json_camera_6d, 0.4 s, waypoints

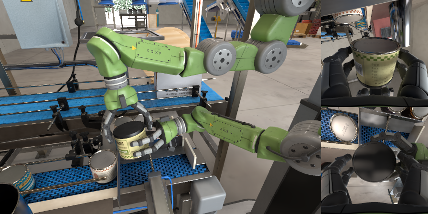R -99 73 536, 14 88 45, 92 -28 26, 106, tips 19 -61 146, 18 61 147, -18 61 147, -18 -61 147. L -90 110 554, -94 27 -23, 30 25 -92, 94, tips 18 57 148, 18 -53 147, -18 -53 147, -18 57 147. Camera 558, -1 -87 -50
{"right": {"position": [-0.099, 0.073, 0.536], "rotation": [-0.358, -0.380, 0.853, 0.923, -0.280, 0.263], "gripper": 0.106, "thumb": [0.019, -0.061, 0.146], "index": [0.018, 0.061, 0.147], "middle": [-0.018, 0.061, 0.147], "ring": [-0.018, -0.061, 0.147]}, "left": {"position": [-0.090, 0.110, 0.554], "rotation": [0.184, 0.930, 0.318, 0.302, 0.254, -0.919], "gripper": 0.094, "thumb": [0.018, 0.057, 0.148], "index": [0.018, -0.053, 0.147], "middle": [-0.018, -0.053, 0.147], "ring": [-0.018, 0.057, 0.147]}}

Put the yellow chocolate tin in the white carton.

{"right": {"position": [-0.096, 0.089, 0.541], "rotation": [-0.358, -0.380, 0.853, 0.923, -0.279, 0.264], "gripper": 0.077, "thumb": [0.019, -0.052, 0.146], "index": [0.018, 0.049, 0.147], "middle": [-0.018, 0.050, 0.147], "ring": [-0.018, -0.054, 0.147]}, "left": {"position": [-0.089, 0.109, 0.554], "rotation": [0.183, 0.930, 0.317, 0.302, 0.254, -0.919], "gripper": 0.079, "thumb": [0.018, 0.032, 0.147], "index": [0.018, -0.013, 0.142], "middle": [-0.018, -0.014, 0.142], "ring": [-0.018, 0.014, 0.143]}}
